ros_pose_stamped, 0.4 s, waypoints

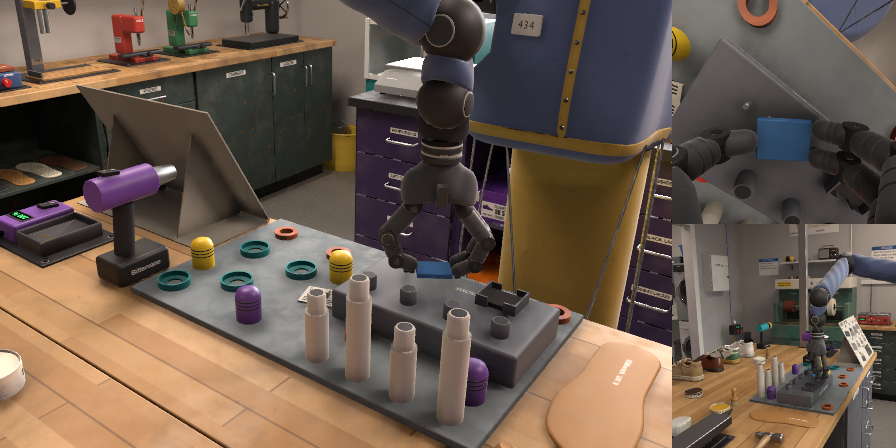R 646 38 962, 0 0 -100, -57 82 0, 50, tips 0 -37 160, 15 35 162, -15 35 162. Base. Camera 1459 473 1428, -73 -56 -39, -61 79 0
pose: {position: {x: 0.6456, y: 0.0385, z: 0.9623}, orientation: {x: 0.301, y: -0.953, z: -0.001, w: 0.002}}
gripper: {position: 0.0496}
thumb: {thumb_x: 0.0000, thumb_y: -0.0367, thumb_z: 0.1600}
index: {index_x: 0.0152, index_y: 0.0354, index_z: 0.1618}
middle: {middle_x: -0.0152, middle_y: 0.0353, middle_z: 0.1618}
base: {forward: 0.0000, left: 0.0000, turn_left: 0.000}

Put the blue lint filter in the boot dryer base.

pose: {position: {x: 0.6444, y: 0.0384, z: 0.9568}, orientation: {x: 0.300, y: -0.954, z: -0.001, w: 0.000}}
gripper: {position: 0.0460}
thumb: {thumb_x: 0.0000, thumb_y: -0.0344, thumb_z: 0.1593}
index: {index_x: 0.0152, index_y: 0.0339, index_z: 0.1613}
middle: {middle_x: -0.0152, middle_y: 0.0344, middle_z: 0.1618}
